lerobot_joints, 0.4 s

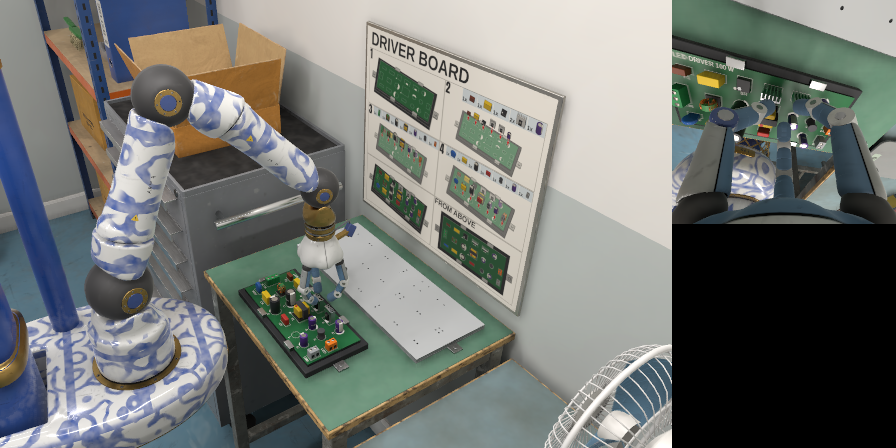R joints -22 18 -22 120 9 44 89, 435 19 66, -1 0 -100, -8 -100 0, 25, tips 0 -20 147, 18 10 147, -17 10 147. Torso joints 468. Base. Camera 92 -901 879, 32 77 -55, 92 -38 -1
{"j1.pos": -22.0, "j2.pos": 17.5, "j3.pos": -21.8, "j4.pos": 120.4, "j5.pos": 9.1, "j6.pos": 44.1, "j7.pos": 89.1, "grip.pos": 17, "thumb_x.pos": 0.0, "thumb_y.pos": -20.4, "thumb_z.pos": 147.1, "index_x.pos": 17.9, "index_y.pos": 10.1, "index_z.pos": 146.8, "middle_x.pos": -17.4, "middle_y.pos": 10.0, "middle_z.pos": 146.7, "t1.pos": 468.1, "forward.pos": 0.0, "left.pos": 0.0, "turn_left.pos": 0.0}

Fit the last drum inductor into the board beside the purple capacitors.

{"j1.pos": -28.0, "j2.pos": 29.5, "j3.pos": -19.2, "j4.pos": 101.6, "j5.pos": 12.1, "j6.pos": 50.8, "j7.pos": 101.6, "grip.pos": 18, "thumb_x.pos": 0.0, "thumb_y.pos": -20.5, "thumb_z.pos": 147.1, "index_x.pos": 18.1, "index_y.pos": 10.1, "index_z.pos": 146.8, "middle_x.pos": -17.4, "middle_y.pos": 10.2, "middle_z.pos": 146.7, "t1.pos": 468.2, "forward.pos": 0.0, "left.pos": 0.1, "turn_left.pos": 0.0}
